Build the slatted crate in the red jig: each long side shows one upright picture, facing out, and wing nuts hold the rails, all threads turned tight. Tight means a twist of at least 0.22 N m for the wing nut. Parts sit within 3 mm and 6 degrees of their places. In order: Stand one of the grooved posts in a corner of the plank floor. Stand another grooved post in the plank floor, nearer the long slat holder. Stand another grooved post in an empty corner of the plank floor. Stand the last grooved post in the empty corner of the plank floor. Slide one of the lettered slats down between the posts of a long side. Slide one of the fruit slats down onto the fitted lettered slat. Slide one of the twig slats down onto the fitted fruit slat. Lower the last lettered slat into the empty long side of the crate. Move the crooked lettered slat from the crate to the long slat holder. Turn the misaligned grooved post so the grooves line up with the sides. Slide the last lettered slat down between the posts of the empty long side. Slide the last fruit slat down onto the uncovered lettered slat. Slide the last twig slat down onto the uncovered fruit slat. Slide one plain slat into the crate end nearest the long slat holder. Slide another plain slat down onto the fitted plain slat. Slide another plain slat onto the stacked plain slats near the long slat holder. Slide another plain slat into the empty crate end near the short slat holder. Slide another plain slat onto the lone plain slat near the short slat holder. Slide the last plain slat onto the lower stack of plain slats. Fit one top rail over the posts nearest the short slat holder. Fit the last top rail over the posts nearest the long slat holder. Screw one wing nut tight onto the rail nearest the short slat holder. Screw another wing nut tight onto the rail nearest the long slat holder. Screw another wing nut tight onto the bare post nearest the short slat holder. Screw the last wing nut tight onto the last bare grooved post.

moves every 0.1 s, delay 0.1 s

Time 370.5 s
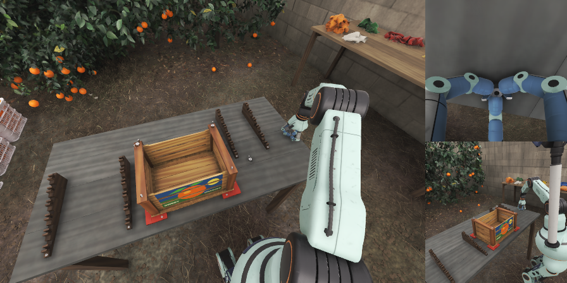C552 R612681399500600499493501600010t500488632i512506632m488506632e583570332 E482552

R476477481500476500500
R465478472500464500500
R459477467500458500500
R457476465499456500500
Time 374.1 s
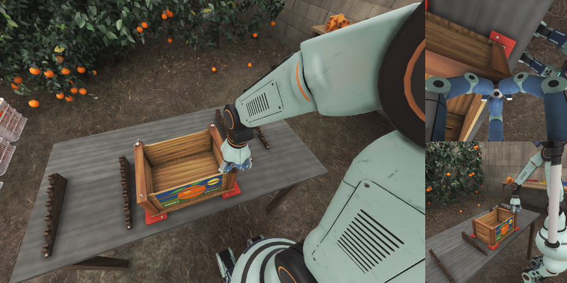C552 R521634324500600498521498402010t500488631i511506631m488506632e545509270 E482552

R500502499500524500500
R501503499500547500500
R501503499499556500500
R500502498499557500500
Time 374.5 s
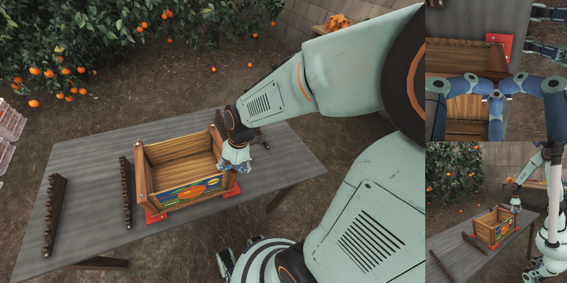C552 R522634324499600498467498406010t500488632i511505631m488506632e545509270 E482552

R500502498500557499500
R500502499500557499500
R499502499500557500500
R499502499500557500500
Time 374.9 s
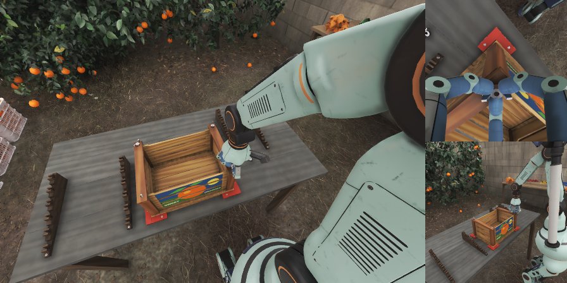C552 R522634323499600499408499462010t500488632i512505631m488506632e546508269 E482552

R499502499500556500500
R499502499500557500500
R498502499499557500500
R498502500499557500500
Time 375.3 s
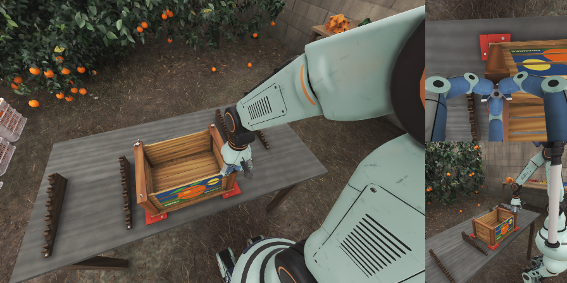C552 R521634323499600500406499534010t500488632i512505631m488506632e546508269 E482552

R499502500500557500500
R499502500500556500500
R499501500500557500500i491499496m510498495
R499500500500556500500
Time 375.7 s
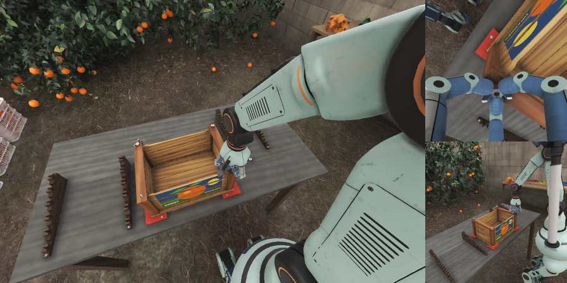C552 R521635323500600500472500596010t500488632i512505632m488507633e545508269 E482552

R499500500500557500500m509496494
R499500501500557500500i491500495
R499500501500556500500
R499500501500556500500
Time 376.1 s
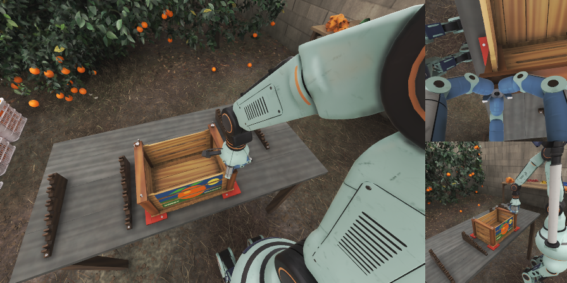C552 R521635323501600500554500584010t500488632i512505632m488508633e545509270 E482552

R499500501500556500500
R500500502500557500500
R500500502500557500500
R500500501500557500500
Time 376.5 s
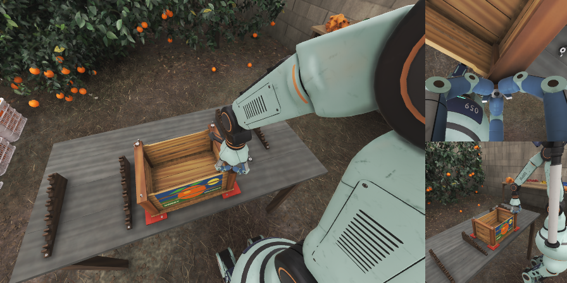C552 R521635324501600499596499527010t500488632i511505632m488507633e545509271 E482552

R501500501500557500500
R501500501500556500500
R501500501500556500500
R502500501500552500500m509495494
